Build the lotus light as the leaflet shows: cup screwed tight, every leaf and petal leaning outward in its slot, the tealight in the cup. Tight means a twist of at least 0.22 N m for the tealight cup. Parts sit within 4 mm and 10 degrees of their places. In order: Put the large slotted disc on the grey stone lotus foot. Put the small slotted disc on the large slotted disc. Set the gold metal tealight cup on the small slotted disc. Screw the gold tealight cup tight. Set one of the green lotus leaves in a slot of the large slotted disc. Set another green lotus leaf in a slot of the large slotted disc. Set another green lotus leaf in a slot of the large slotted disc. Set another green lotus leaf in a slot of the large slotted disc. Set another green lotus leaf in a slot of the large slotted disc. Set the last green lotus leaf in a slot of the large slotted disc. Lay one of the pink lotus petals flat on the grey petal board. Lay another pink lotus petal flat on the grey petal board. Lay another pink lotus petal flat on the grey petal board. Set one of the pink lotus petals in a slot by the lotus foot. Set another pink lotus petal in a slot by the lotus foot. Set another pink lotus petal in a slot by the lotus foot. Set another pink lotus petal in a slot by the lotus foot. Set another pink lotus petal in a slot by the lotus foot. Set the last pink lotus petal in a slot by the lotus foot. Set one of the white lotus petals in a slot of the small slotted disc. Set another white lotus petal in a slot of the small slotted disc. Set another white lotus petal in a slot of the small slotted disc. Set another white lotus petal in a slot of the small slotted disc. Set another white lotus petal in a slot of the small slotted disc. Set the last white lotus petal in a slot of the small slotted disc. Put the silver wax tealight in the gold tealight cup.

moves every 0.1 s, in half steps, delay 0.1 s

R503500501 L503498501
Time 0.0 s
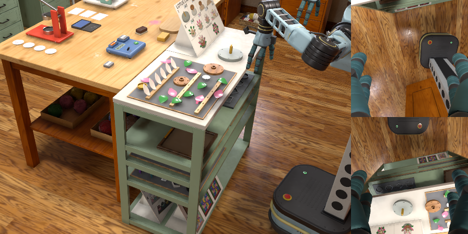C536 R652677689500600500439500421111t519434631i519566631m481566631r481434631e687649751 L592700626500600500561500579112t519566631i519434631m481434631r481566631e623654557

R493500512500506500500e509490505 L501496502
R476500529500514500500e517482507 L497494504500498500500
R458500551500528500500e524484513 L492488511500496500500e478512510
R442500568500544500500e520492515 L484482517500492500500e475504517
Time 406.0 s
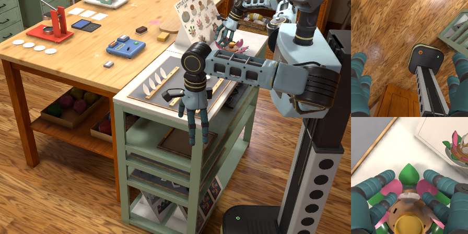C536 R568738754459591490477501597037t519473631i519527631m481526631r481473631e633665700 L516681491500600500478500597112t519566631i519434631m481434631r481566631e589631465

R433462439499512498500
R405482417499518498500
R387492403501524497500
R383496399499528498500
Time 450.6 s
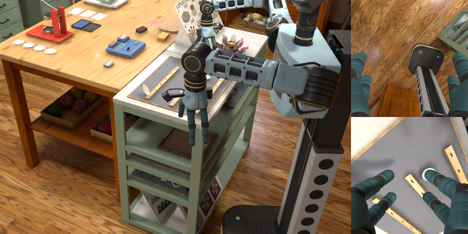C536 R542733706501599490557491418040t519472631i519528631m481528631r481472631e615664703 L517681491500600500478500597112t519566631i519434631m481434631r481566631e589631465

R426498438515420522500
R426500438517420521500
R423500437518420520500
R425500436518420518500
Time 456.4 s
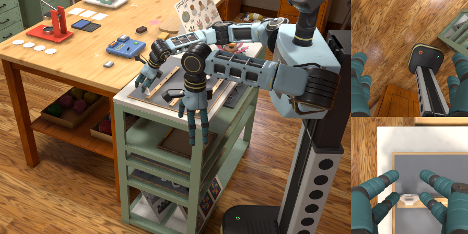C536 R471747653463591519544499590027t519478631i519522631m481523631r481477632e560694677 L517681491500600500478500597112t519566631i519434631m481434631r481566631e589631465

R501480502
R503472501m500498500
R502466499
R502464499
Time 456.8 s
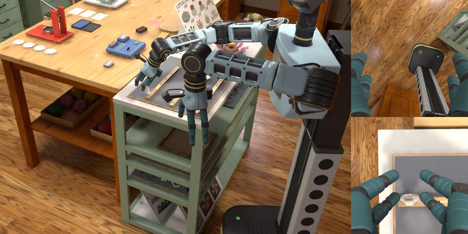C536 R471744653462591519545499589027t519478631i519522631m481523631r481478631e560692678 L516681491500600500478500597112t519566631i519434631m481434631r481566631e589631465

R503466501
R503474501m500498500r500502500
hold
Rm500497499
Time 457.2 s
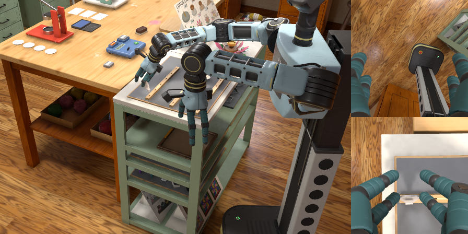C536 R471739653462591520545499589027t519478631i519522631m481522632r481478631e559691678 L517681491500600500478500597112t519566631i519434631m481434631r481566631e589631465

hold
hold
hold
R510476506498504501500
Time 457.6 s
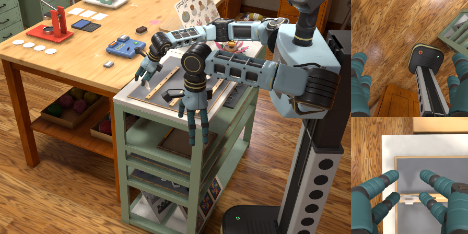C536 R471739653463591520545499589027t519478631i519522631m481522631r481478631e559691678 L517681491500600500478500597112t519566631i519434631m481434631r481566631e589631465

R518452514494510501500
R532434525487524504500r500503499
R547432537478538506500
R561444548469552506500
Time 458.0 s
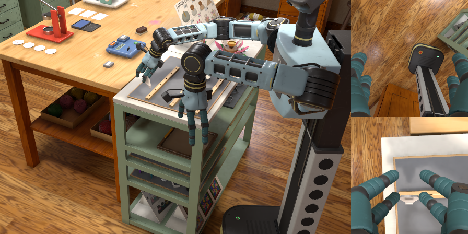C536 R474732655463591518551504586027t519478631i519522631m481522631r481478631e563688682 L516681491500600500478500597112t519566631i519434631m481434631r481566631e589631465

R571458559465564506500
R575474564461570506500
R578488565460574504500
R576494561460578504500
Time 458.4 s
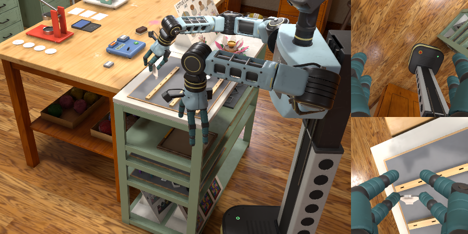C536 R485725664464592513576521561027t519478631i519522631m481522631r481478631e574687692 L517681491500600501478500597112t519566631i519434631m481434631r481566631e589631465

R573498560459580502500
R571498557459580502500
R569500556460582499500
R569500556459582497500
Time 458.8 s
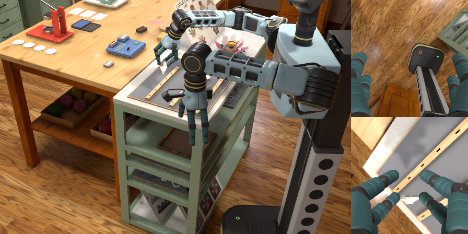C536 R496725673466594507593532518027t519478631i519522631m481522631r481478631e587683699 L517681491500600501478500597112t519566631i519434631m481434631r481566631e589631465

R566500555459584497500
R565500553460584495500
R563498552460584495500
R563500552461584492500r500503499
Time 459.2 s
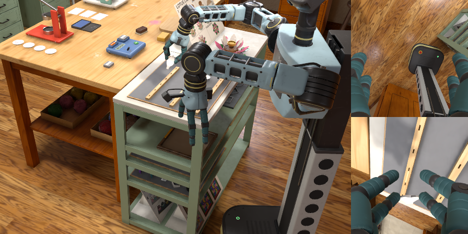C536 R507725681469595501590530467027t519478631i519522631m481522631r481478631e599677703 L517681491500600500478500597112t519566631i519434631m481434631r481566631e589631465

R562498550461584492500
R561498548462586489500
R561498548464586489500
R561500548463586487500m500497499
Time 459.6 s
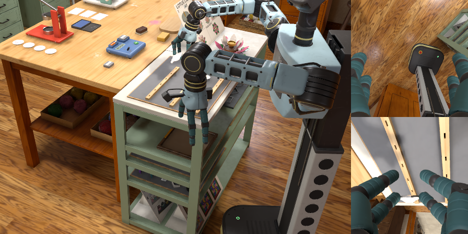C536 R516725689471596494564515425027t519478631i519522631m481522631r481478631e609668704 L517681491500600500478500597112t519566631i519434631m481434631r481566631e589631465

R561500548464584486500
R561500548464584486500
R561498548465584483500e543470493
R562498550466584481500
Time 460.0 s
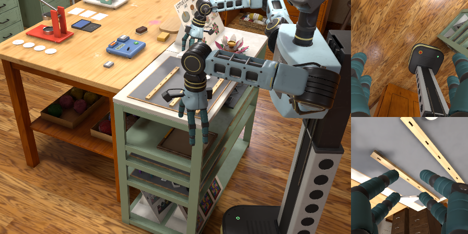C536 R526726697474596488522494403027t519478631i519522631m481522631r481478631e617661703 L517681491500600500478500597112t519566631i519434631m481434631r481566631e589631465

R562498550466584481500
R562500550468584480500
R562500550467584478500
R564500549468584475500
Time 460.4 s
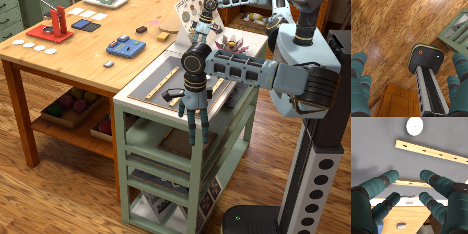C536 R536726705476595481474475407027t519478631i519522631m481522631r481478631e623657701 L517681491500600500478500597112t519566631i519434631m481434631r481566631e589631465

R564498551470582474500
R565498553472582474500r500503500
R565498553472580474500
R568500554473580471500e513490494
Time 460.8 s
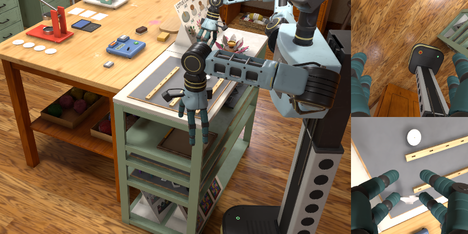C536 R546726713479595475432468434027t519478631i519522631m481522631r481478631e626653699 L517681491500600500478500597112t519566631i519434631m481434631r481566631e589631465

R569500556473578471500
R571500557474578468500
R574500558475576470500r500503499
R575500559476572469500
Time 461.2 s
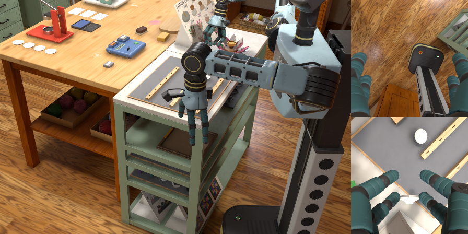C536 R557726722482593468407473475027t519478631i519522631m481522631r481478631e628651698 L517681491500600500478500597112t519566631i519434631m481434631r481566631e589631465

R578502560479568470500
R574506558482560471500
R571510555484552476500
R561522548489538481500
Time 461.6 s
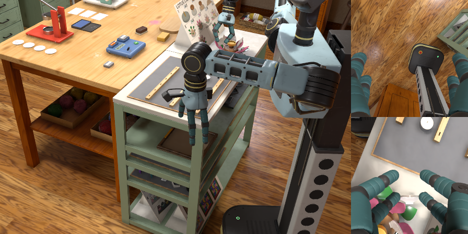C536 R569726732484592463402488514027t519478631i519522631m481522631r481478631e627651699 L517681491500600500478500597112t519566631i519434631m481434631r481566631e589631465

R552530539491526486500
R534540526496514491500
R519540513r500503499
R509530505
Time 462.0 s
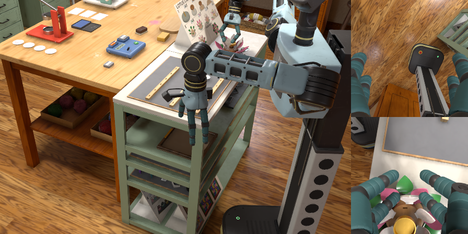C536 R577731738485591461404497529027t519478631i519522631m481522631r481478631e624654700 L517681491500600500478500597112t519566631i519434631m481434631r481566631e589631465

R504516500
hold
hold
hold
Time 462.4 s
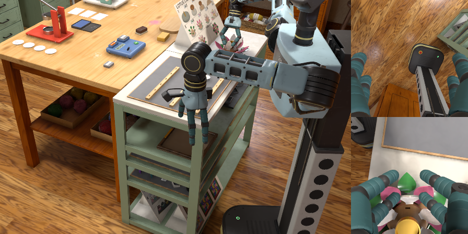C536 R577735738485591461405497530027t519478631i519522631m481522631r481478631e624655700 L517681491500600500478500597112t519566631i519434631m481434631r481566631e589631465

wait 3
R503498496
hold
hold
R501498497
hold
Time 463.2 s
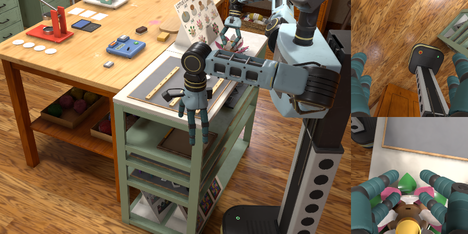C536 R577735738485591461405497530027t519478631i519522631m481522631r481478631e624655700 L517681491500600500478500597112t519566631i519434631m481434631r481566631e589631465

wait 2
R506498508m500497500
R510498517502500499500
R513498523
R512500521503500496500
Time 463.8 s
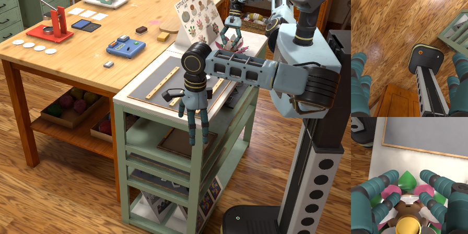C536 R578734740486591461405497530027t519478631i519522631m481522631r481478631e623656701 L517681491500600500478500597112t519566631i519434631m481434631r481566631e589631465

R510504515
R506508508m500497499
R504510503
R502510499
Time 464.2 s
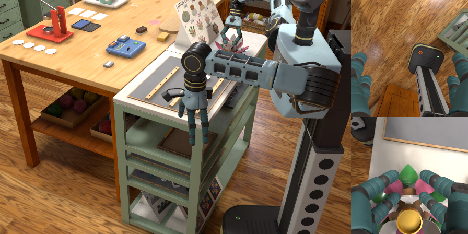C536 R579736742487592462405499530027t519478631i519522631m481522631r481478631e622657701 L517681491500600500478500597112t519566631i519434631m481434631r481566631e589631465

R502510499
R502510499
Rr500502499
R502504499
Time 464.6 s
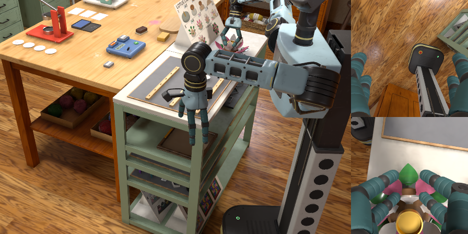C536 R579738742487592462405499530027t519478631i519522631m481522631r481478631e621658702 L517681491500600500478500597112t519566631i519434631m481434631r481566631e589631465

Rm500497499
hold
Rr500503499
Rm500497499
R502500499
R502504499
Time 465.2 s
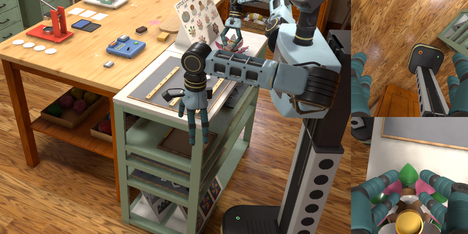C536 R579738742487592462405498530027t519478631i519522631m481522631r481478631e621658702 L517681491500600500478500597112t519566631i519434631m481434631r481566631e589631465

R502506499
R502508499r500503500
R503506496
hold
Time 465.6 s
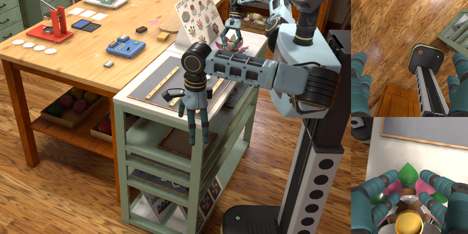C536 R579739743487592462405499530027t519478631i519522631m481521631r481478631e621659702 L517681491500600500478500597112t519566631i519434631m481434631r481566631e589631465

Rt500495500i500505500m500503499r500498500
R502500499m500504499
Ri500504500m500504499r500497499
Rm500503500r500497500
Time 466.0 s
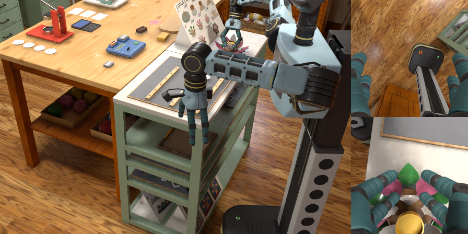C536 R579739742487592462405499530035t519474631i519525631m481524630r481476631e621659702 L517681491500600500478500597112t519566631i519434631m481434631r481566631e589631465

Rm500502501
hold
hold
R499472494e513492496
R495450485501498502500
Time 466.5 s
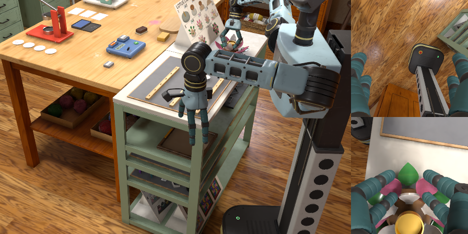C536 R579739742487592462405499530036t519473631i519526631m481527631r481474631e621658702 L517681491500600500478500597112t519566631i519434631m481434631r481566631e589631465

R477452458507486505500
R461472428515472508500
R446494406521454512500
R439504396526442512500
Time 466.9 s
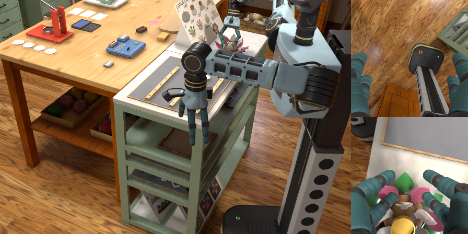C536 R574734734488594467402494518036t519473631i519526631m481527631r481474631e626652699 L517681491500600500478500597112t519566631i519434631m481434631r481566631e589631465

R437510397528434513500
R440512398530430512500e509482491
R441512400529426510500
R444510401528426509500
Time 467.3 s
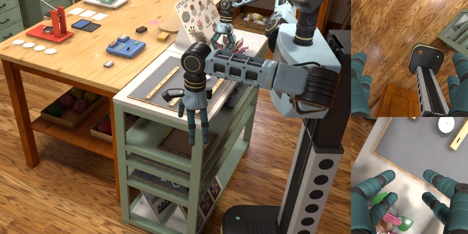C536 R563736718493598480403489478036t519473631i519526631m481527631r481474631e628648697 L516681491500600500478500597112t519566631i519434631m481434631r481566631e589631465

R442510401527428505500
R443510403526430503500
R444512407522438500500
R450512413520446499500
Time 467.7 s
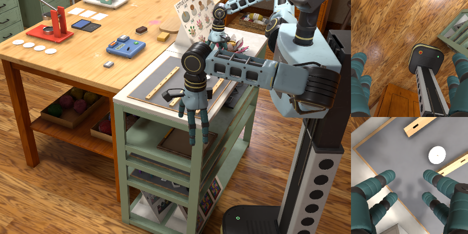C536 R554738703497600493419494441036t519473631i519526631m481527631r481474631e623648699 L517681491500600500478500597112t519566631i519434631m481434631r481566631e589631465

R456514421514458498500
R462518434511470499500
R474528455506482499500
R485534474
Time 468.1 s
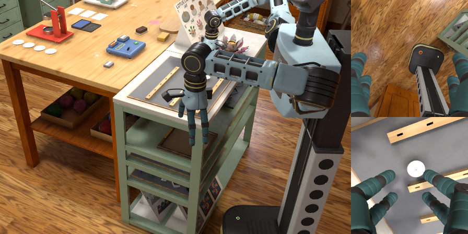C536 R547741692499600500433499426036t519473631i519526631m481527631r481474631e616654701 L517681491500600500478500597112t519566631i519434631m481434631r481566631e589631465

R497528488
R500516496
hold
hold
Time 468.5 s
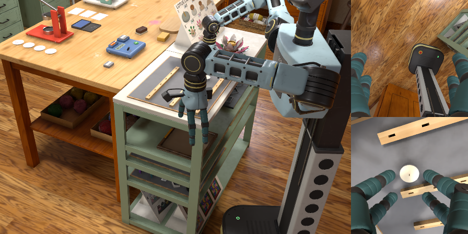C536 R546745691500600500434500425036t519473631i519526631m481527631r481474631e614656702 L517681491500600500478500597112t519566631i519434631m481434631r481566631e589631465

hold
R502514499
R500530500
R502542499
R502544499
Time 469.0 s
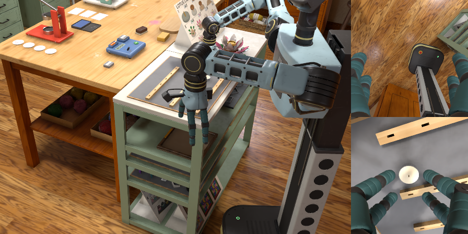C536 R546747690500600500434500425036t519473631i519526631m481527631r481474631e613658703 L517681491500600500478500597112t519566631i519434631m481434631r481566631e589631465

R502540499
R502536499
R502530499
R503524501
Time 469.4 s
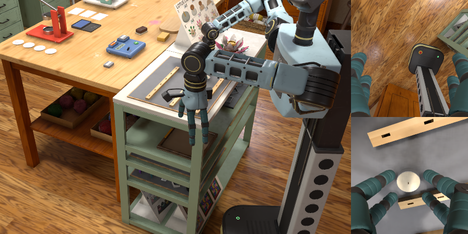C536 R546754690500600500434500425036t519473631i519526631m481527631r481474631e611662703 L517681491500600500478500597112t519566631i519434631m481434631r481566631e589631465

R502514499
hold
hold
Rt500505500i500495500m500495500r500505500
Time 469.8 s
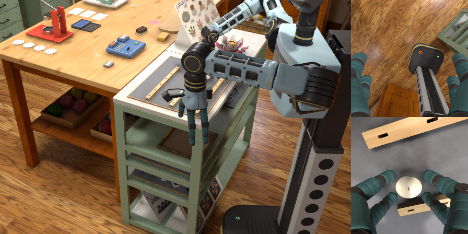C536 R546757691500600500434500425036t519473631i519526631m481527631r481474631e611663703 L517681491500600500478500597112t519566631i519434631m481434631r481566631e589631465

hold
Ri500495500m500495500r500505500
Rt500505500i500495500m500495500r500505500
Rt500505500i500495500m500495500r500505500
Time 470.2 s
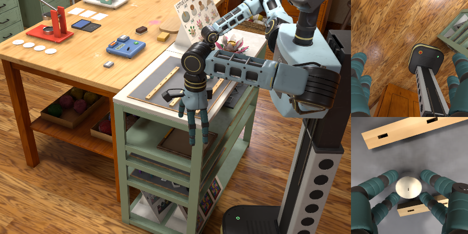C536 R546757690500600500434500425027t519478631i519522631m481522631r481479631e611663703 L517681491500600500478500597112t519566631i519434631m481434631r481566631e589631465

Ri500495500m500495500r500505500
Rt500505500i500495500m500495500r500505500
Rt500501500i500498500m500499500r500501500
Rt500503499i500494498m500494498r500506498
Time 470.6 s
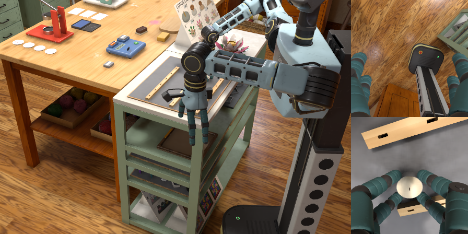C536 R546756690500600500434500425019t519483631i519518632m481518631r481482631e611663703 L517681491500600500478500597112t519566631i519434631m481434631r481566631e589631465

Rt500506498i500489496m500489496r500511496
Rt500507497i500488495r500512495
Rr500510496
hold
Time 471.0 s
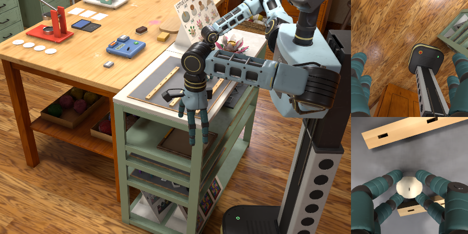C536 R546757691500600500434500425015t519484630i519516631m481516631r481485630e611663703 L517681491500600500478500597112t519566631i519434631m481434631r481566631e589631465

Ri500491497
hold
hold
R503494501499498498500
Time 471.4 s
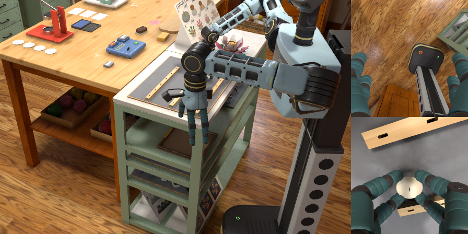C536 R546757690500600500434500425014t519484630i519515630m481516631r481485630e611663703 L517681491500600500478500597112t519566631i519434631m481434631r481566631e589631465

R503490501
R501482502
R500476500
R502468499
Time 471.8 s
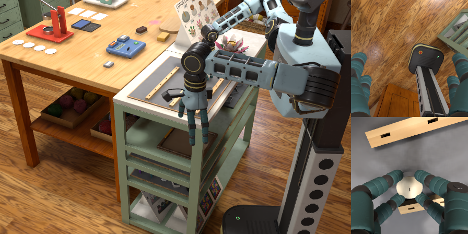C536 R546754691500600500434500425013t519484630i519514630m481516631r481486630e611662703 L517681491500600500478500597112t519566631i519434631m481434631r481566631e589631465

R502464499
R502466499
R502470499i500493497m500490496r500506498
R502480499
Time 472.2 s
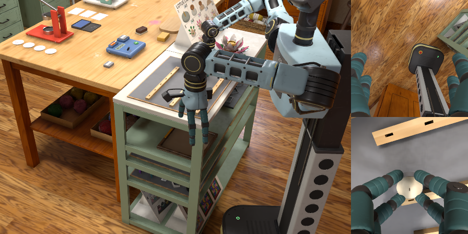C536 R546749691500600500434500425013t519484630i519514630m481516631r481486630e613659703 L517681491500600500478500597112t519566631i519434631m481434631r481566631e589631465

hold
hold
R502498499i500495498
hold
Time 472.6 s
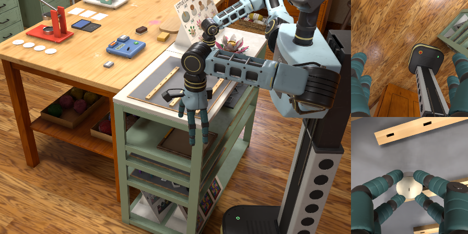C536 R546748691500600500434500425012t519484630i519513629m481515630r481486630e613658703 L517681491500600500478500597112t519566631i519434631m481434631r481566631e589631465

hold
R504474503
R507446510
R511412519500502500500e534462488
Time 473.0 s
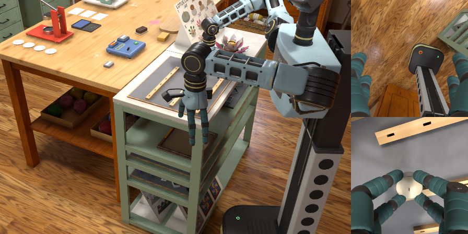C536 R546745691500600500434500425012t519484630i519513629m481515630r481487629e614657702 L516681491500600500478500597112t519566631i519434631m481434631r481566631e589631465

R519392531500504500500e545454483
R529384552500508500500e553450477
R542392578500508500500e560448472
R554418603500510500500e555458471
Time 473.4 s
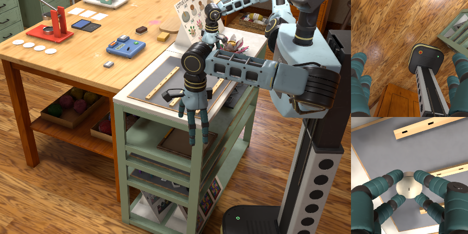C536 R550728698500600500432500427013t520484630i519514630m481515630r481486630e622648699 L517681491500600500478500597112t519566631i519434631m481434631r481566631e589631465

R564448625500510500500e548468475
R569474635500510500500e536484483
R573490643502510499500e526494490
R573496643502512499500e516504497
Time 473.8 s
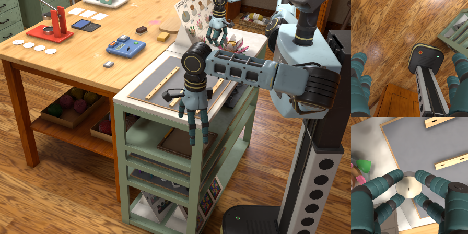C536 R560721719499600499428499431014t520485630i519515630m481514630r481485630e630645695 L517681491500600500478500597112t519566631i519434631m481434631r481566631e589631465

R573498643502512499500t498505498i501492497m501493497r501508497e506512504
R571500639502510499500
R567502632503508501500
R562504621504508500500
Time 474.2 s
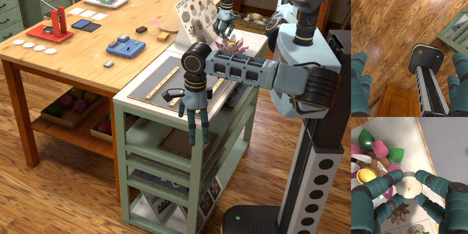C536 R571721742499600499424499435014t519485630i519516630m481514630r481485630e630647696 L517681491500600500478500597112t519566631i519434631m481434631r481566631e589631465

R555508607
R548516590504504498500
R539526572i501491497m501492497r501508497
R527536547502502499500i501491497m501492497r501508497
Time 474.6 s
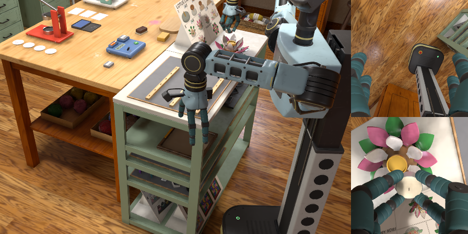C536 R579723757499600499422499437014t519485630i519516630m481515630r481485630e626652699 L517681491500600500478500597112t519566631i519434631m481434631r481566631e589631465

R516538528i501491497m501492497r501508497
R508528512i501491497m501492497r501508497
Ri501491497m501492497r501508497
Ri501491497m501492497r501508497
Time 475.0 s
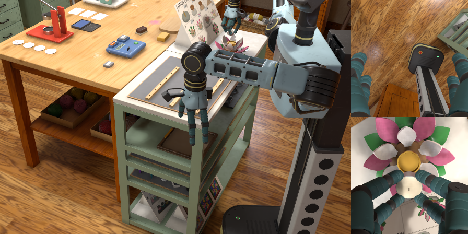C536 R581728761499600500422499437014t519485630i519516630m481514630r481485630e624655700 L517681491500600500478500597112t519566631i519434631m481434631r481566631e589631465

Ri501491497m501492497r501508497
Ri501491497m501492497r501508497
Ri501491497m501492497r501508497
R505504493i501491497m501492497r501508497
R511516486i501491498m501492497r501508498
